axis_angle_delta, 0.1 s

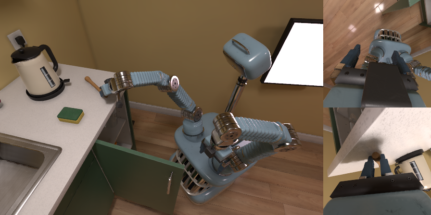R 568 -347 932, 29 -67 -69, 96 21 20, 21. L 321 203 878, 0 0 -100, 0 -100 0, 94. Camera 690 388 1555, -37 -58 -72, -85 52 2

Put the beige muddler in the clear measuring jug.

right position: 0.0 -0.1 0.2; rotation: -0.84 0.41 0.35 2.2; gripper: 0.0
left position: 0.0 0.0 0.0
